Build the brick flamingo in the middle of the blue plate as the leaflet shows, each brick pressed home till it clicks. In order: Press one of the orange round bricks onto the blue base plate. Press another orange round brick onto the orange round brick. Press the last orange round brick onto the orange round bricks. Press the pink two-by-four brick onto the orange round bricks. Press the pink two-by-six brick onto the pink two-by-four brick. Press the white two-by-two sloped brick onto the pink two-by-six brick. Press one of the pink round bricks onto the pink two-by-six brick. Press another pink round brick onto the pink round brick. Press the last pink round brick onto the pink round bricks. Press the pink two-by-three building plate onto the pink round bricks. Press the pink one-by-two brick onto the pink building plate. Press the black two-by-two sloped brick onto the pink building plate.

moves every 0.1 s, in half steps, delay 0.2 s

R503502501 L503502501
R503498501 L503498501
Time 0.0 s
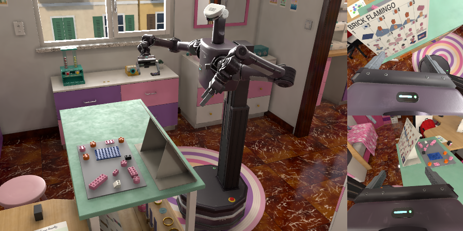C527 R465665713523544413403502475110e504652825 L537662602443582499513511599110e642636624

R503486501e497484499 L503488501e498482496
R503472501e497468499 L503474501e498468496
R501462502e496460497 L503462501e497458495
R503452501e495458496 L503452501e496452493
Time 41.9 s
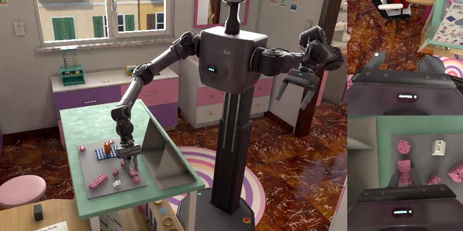C527 R455739560519591462410500456031e459647656 L614629527456582464450510586110e682605610

R481470524500530500500
R477478528499534498500
R475484529499536498500
R473486530498536501500
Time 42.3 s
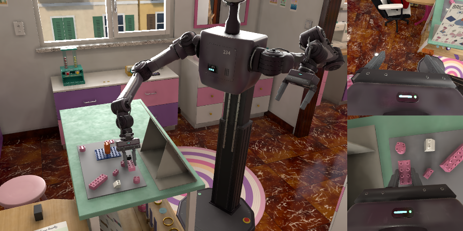C527 R452730563512591460404500471031e457645665 L614629527456582464450510586110e682605610

R471488531498536501500
R472490533500536500500
R472492533500536500500
R471492534500536500500
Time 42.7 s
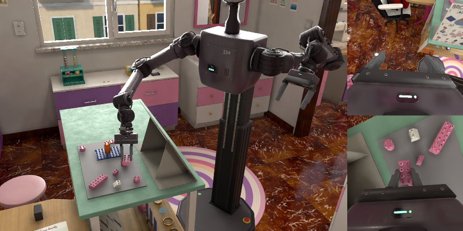C527 R445727569500590457400500499031e457644674 L614629527456582464450510586110e682605610

R471492534500536500500
R471492534500534500500
R471494536500534500500
R471492536499536498500
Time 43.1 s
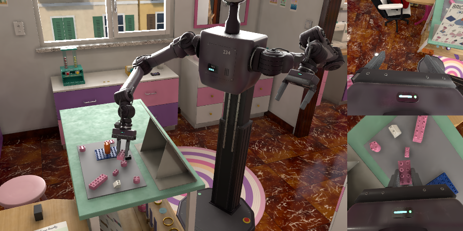C527 R439725576489591459404500527031e457642681 L614629527456582464450510586110e682605610

R471494536500536500500
R471492534500536500500
R471492536500536500500
R472492537500536500500
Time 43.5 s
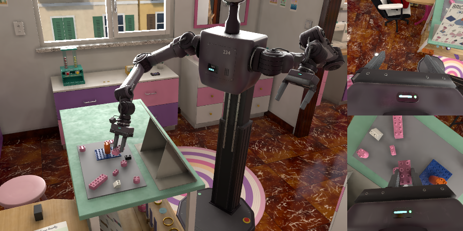C527 R433722583478591464414500552031e457641685 L614629527456582464450510586110e682605610

R472494537500536500500
R471494536500536500500
R471494536500536500500
R472494537500536500500
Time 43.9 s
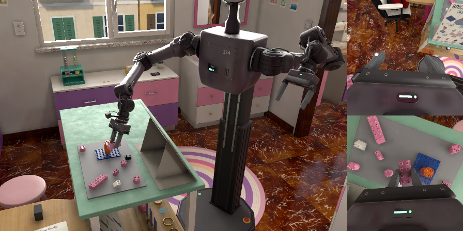C527 R426720590469591471432500573031e458640688 L614629527456582464450510586110e682605610

R472496537500536500500
R473498539500534500500
R472500537500532500500
R478506530500520500500
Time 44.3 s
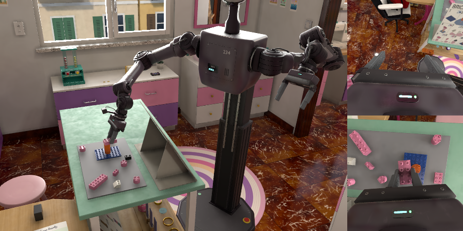C527 R420718598462591480455500589031e458639689 L614629527456582464450510586110e682605610

R486512521
R493512513
hold
hold
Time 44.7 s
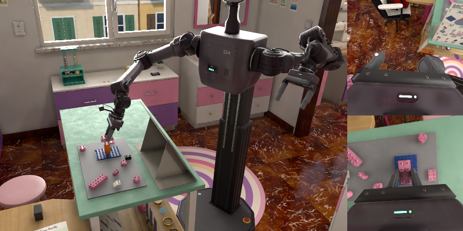C527 R416719603460590485466500594031e458639690 L614629527456582464450510586110e682605610

hold
R499514503
R497522504499500498500
R500520504
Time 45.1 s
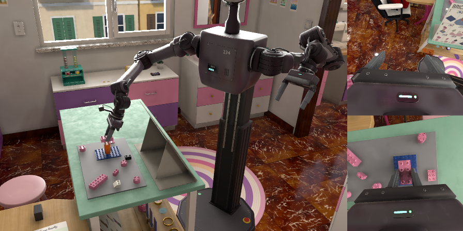C527 R416720603460590485465500594031e458639690 L614629527456582464450510586110e682605610

R500512504
hold
hold
hold
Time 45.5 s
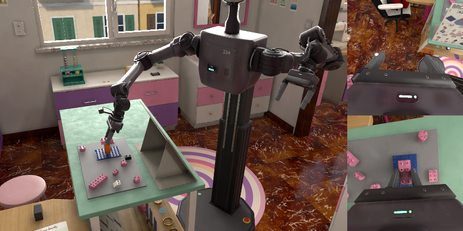C527 R416722603461591485465501594031e458640689 L614629527456582464450510586110e682605610

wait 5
R499506503
hold
hold
hold
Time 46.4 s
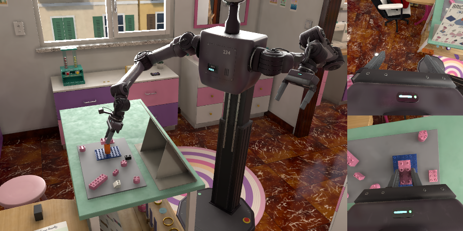C527 R416723603461591485465501594031e458640689 L614629527456582464450510586110e682605610

R499502503
R499500503502502499500
R499502503
hold
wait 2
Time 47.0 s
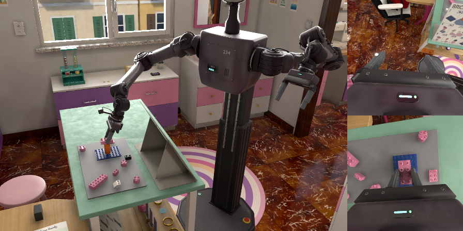C527 R416722603461591486466500594031e458640688 L614629527456582464450510586110e682605610

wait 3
R499506503
R500508504499498498500
R500510504
R501510506
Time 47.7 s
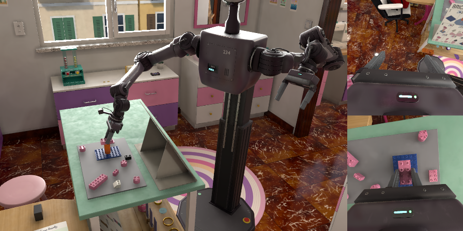C527 R416723603461591486466500594031e458641688 L614629527456582464450510586110e682605610

R501514506
R501516506501500497500
R501518506
R501520506
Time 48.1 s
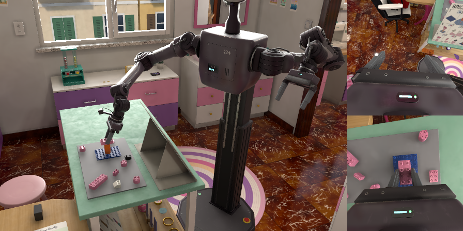C527 R416723603461591485465501594031e458641688 L614629527456582464450510586110e682605610

R502520508
hold
hold
R501512506
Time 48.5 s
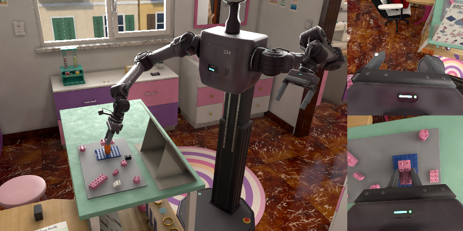C527 R416724603461591485465501594031e458641688 L614629527456582464450510586110e682605610

R500508504502500499513
R500506504
R500504504500500500500
hold
hold
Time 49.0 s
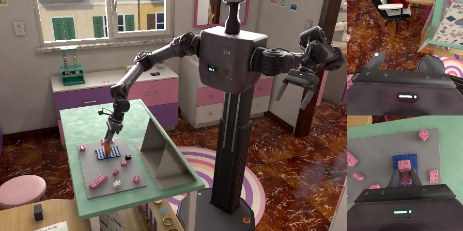C527 R416724603461591485465500594031e458641688 L614629527456582464450510586110e682605610

R499502503
hold
hold
hold
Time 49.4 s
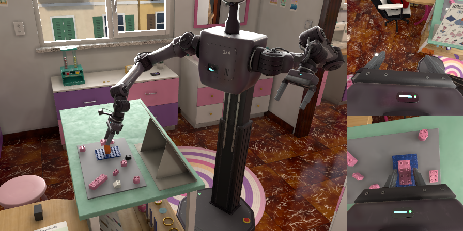C527 R416724603461591485465500594044e458641688 L614629527456582464450510586110e682605610

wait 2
R500472500500498500506
R500444491498492501500
R498452458497480504500
R500478420497470504500
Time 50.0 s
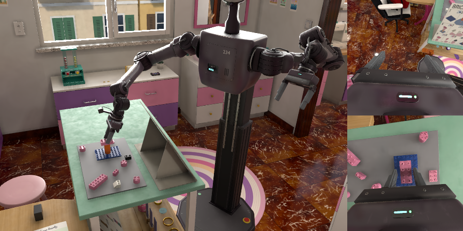C527 R416717601461591484462500593044e458639689 L613629527456582464450510586110e682605610

R500506398497466504500
R500528394497466504500
R501536395497466504500
R502536397496466505500
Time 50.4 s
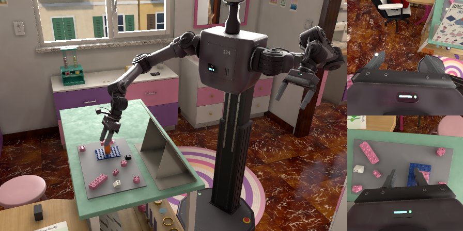C527 R416717580464589473441500581050e457643676 L614629527456582464450510586110e682605610

R503538399494466506500
R504538398494464506500
R503534401496466505500
R502532410495470503500
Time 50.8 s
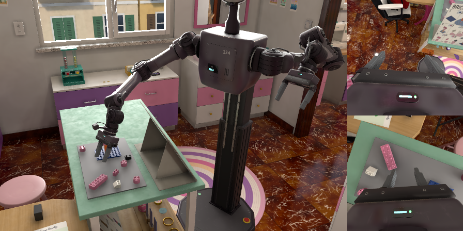C527 R417725557470587462422500562050e459647658 L614629527456582464450510586110e682605610

R503524433495478503500
R502516461496488502500
R501508486498494501500
hold
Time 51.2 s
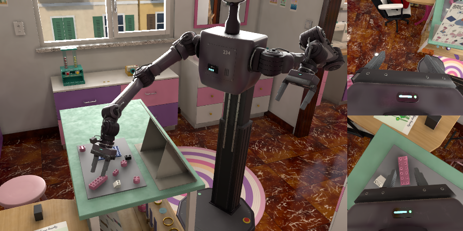C527 R417730540476586455412500548050e463646640 L614629526456582464450510586110e682605610

hold
hold
hold
hold
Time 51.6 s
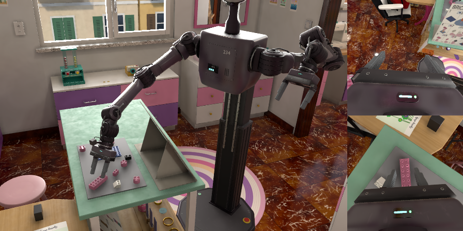C527 R417730540476586454412500547050e463646640 L614628527456582464450510586110e682605610

hold
R504500503
hold
hold
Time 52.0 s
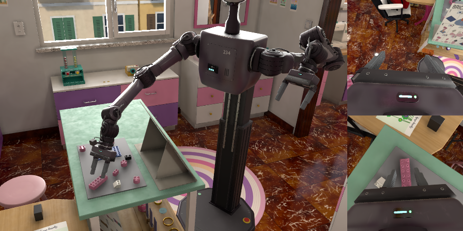C527 R417730540476586454412500547050e463646639 L614629526456582464450510586110e682605610

hold
R503520505
R503538505
R503542505
R503534505
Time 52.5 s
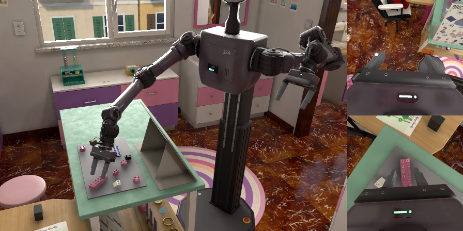C527 R418733540476586455412500547050e465647637 L614629527456582464450510586110e682605610

R504520507
hold
hold
R501498506500500500470
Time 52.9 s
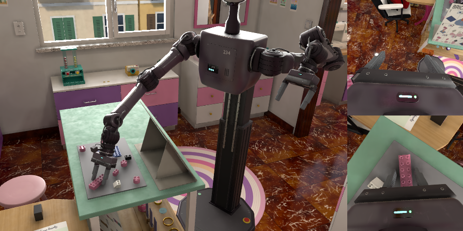C527 R418740540476586454412500547050e468648634 L614629526456582464450510586110e682605610

hold
hold
hold
hold
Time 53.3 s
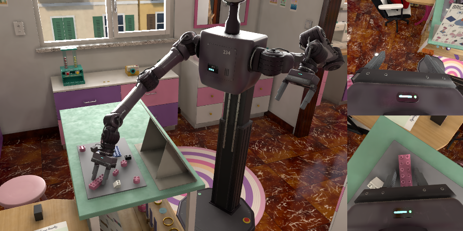C527 R418739540476586455412500547049e468648634 L614629527456582464450510586110e682605610

hold
hold
hold
hold
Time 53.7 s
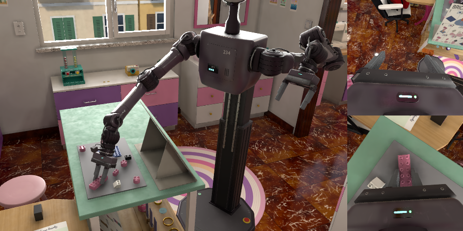C527 R418739540476586455412500547031e468648634 L614629527456582464450510586110e682605610

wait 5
R501470506500502500500
R499442512500506500500
R497432533500516500500
R499434557499526498500
R498446581499532498500
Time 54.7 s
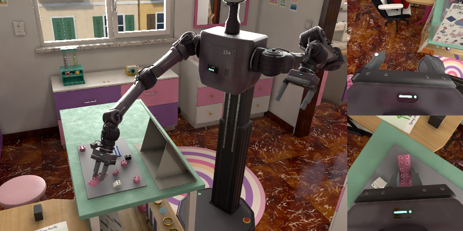C527 R417733540475586455413500549031e464647639 L614629526456582464450510586110e682605610

R497464597500532500500e491508568
R498476603500532500500
R497482604499532498500
R497484604499532498500
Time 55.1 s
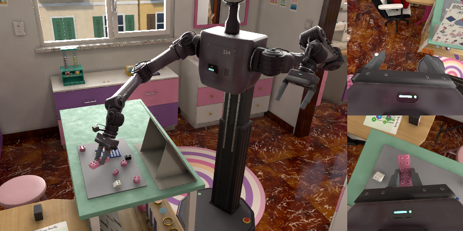C527 R417720559464586463428500569031e458647665 L614629527456582464450510586110e682605610

R498484606500534500500
R497486608500534500500
R496488607500532500500
R497492597501530497500
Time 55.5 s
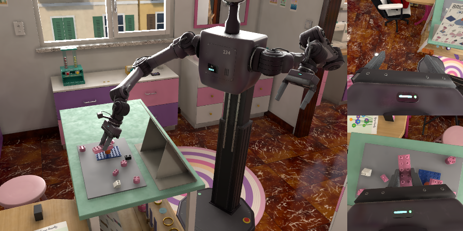C527 R417715579457585471444500583031e458644678 L614629527456582464450510586110e682605610

R498498585501524497500
R497508558500514500500
R498514530500506500500
R499514514
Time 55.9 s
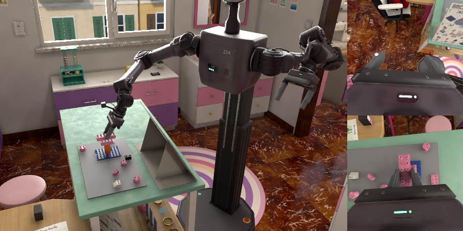C527 R416712601452586481464500593031e459637693 L614629527456582464450510586110e682605610

hold
hold
R500504504
hold
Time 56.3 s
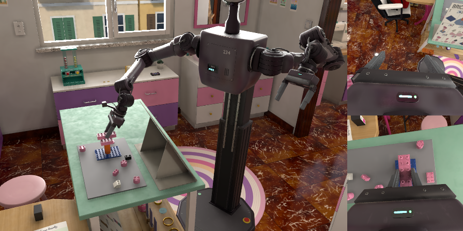C527 R416714603451586482466500594031e459637694 L614629527456582464450510586110e682605610

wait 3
R497506504
hold
hold
R500504504
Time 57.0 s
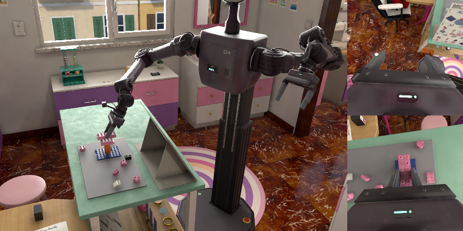C527 R416714603451586482466500594031e459637694 L614629527456582464450510586110e682605610

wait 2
R500512504
R499518503
R499516503
R497510504
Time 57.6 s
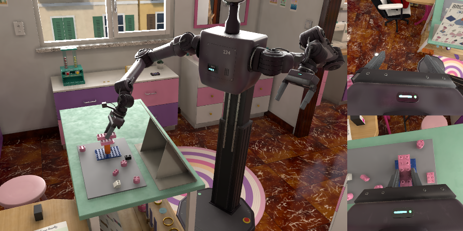C527 R416716603452586482466500594031e459638693 L614629527456582464450510586110e682605610

R498508505
R500506504
hold
hold
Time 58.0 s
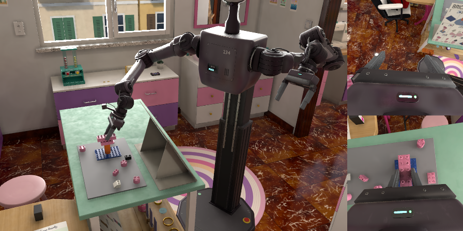C527 R416717603452586482466500594031e459638693 L614629527456582464450510586110e682605610

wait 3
R500506504
R500510504501500497500
R501514506
R501516506503498496500
R502522508
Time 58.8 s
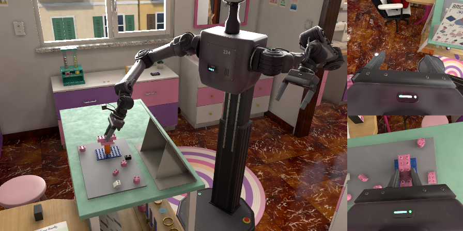C527 R416718603452586482466500594031e459638693 L614629527456582464450510586110e682605610

R503526510503500496500
R503530510
R503532510
R504534512
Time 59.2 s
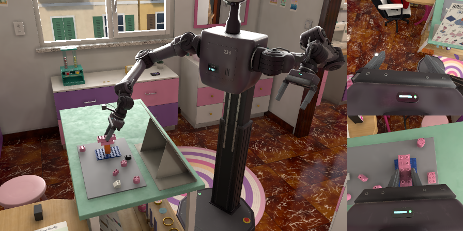C527 R416718603452586482466500594031e459639693 L614629527456582464450510586110e682605610

R504536512503498494500
R504532512
hold
hold
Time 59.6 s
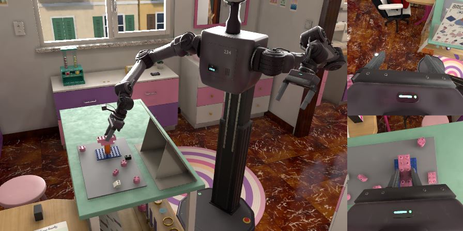C527 R416719603452586482465500594031e459639693 L614629527456582464450510586110e682605609

hold
R502522508503500496500
R501512506502500499513
R501508506
R498504505
hold
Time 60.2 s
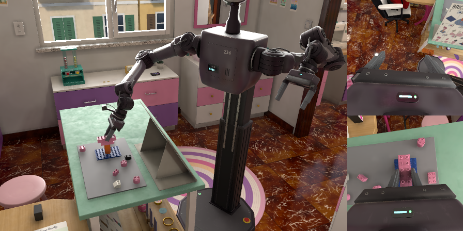C527 R416719603452586482465500594031e459639693 L614629527456582464450510586110e682605609

hold
R502502504
R502502504498500501500
hold
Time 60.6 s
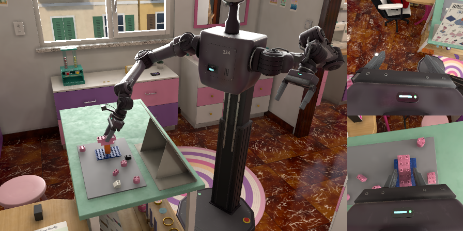C527 R416719603452586483465500594044e459639693 L613629527456582464450510586110e682605610

hold
R498474501499500498506
R502446492501500497500
R513452461503502496500
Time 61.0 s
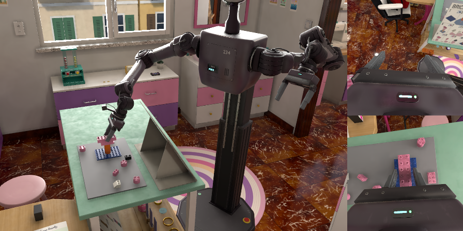C527 R416718603452586482465500594044e459639693 L614629527456582464450510586110e682605610

R526478429502502495500
R532508411502502495500
R534532407502502495500
R534540407502502495500
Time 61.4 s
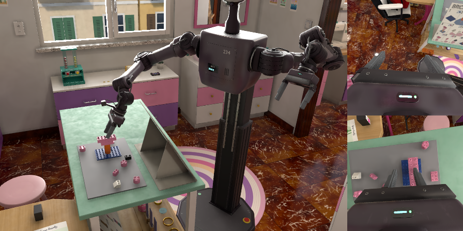C527 R420709591455588483466500594050e458644680 L614629527456582464450510586110e682605610

R533540410502502495500
R533540410502500495500
R533542410502500495500
R535540409502502495500
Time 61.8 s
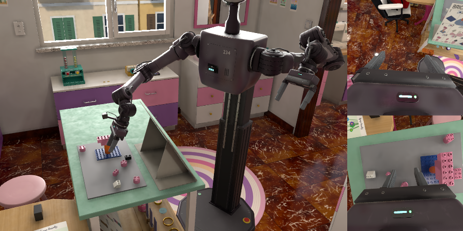C527 R427717570459590486467500594050e462651658 L614629526456582464450510586110e682605610

R535540409502502495500
R533538414500502496500
R530534425500502496500
R521524446500500496500
